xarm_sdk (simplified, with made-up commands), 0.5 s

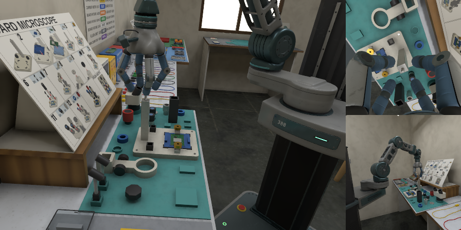R 468 -320 988, 1 -2 -100, -39 -92 2, 49, tips 0 -34 157, 34 0 157, 0 34 157, -35 0 157. Base. Camera 868 204 1215, -64 -63 -43, -72 69 7
arm.set_servo_cartesian([467.6, -320.1, 988.0, 179.0, -0.9, -23.0])
arm.set_gripper_position(261)
arm.move_thumb(0.0, -34.0, 157.3)
arm.move_index(34.4, 0.0, 157.2)
arm.move_middle(0.0, 34.2, 157.2)
arm.move_ring(-34.6, 0.0, 156.9)
base.move(0.0, 0.0, 0.0)

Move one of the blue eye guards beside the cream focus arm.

arm.set_servo_cartesian([497.5, -361.9, 917.0, 177.3, -0.3, 6.2])
arm.move_thumb(0.0, -34.7, 156.7)
arm.move_index(34.5, 0.0, 157.1)
arm.move_middle(0.0, 34.8, 157.3)
arm.move_ring(-34.7, 0.0, 156.8)
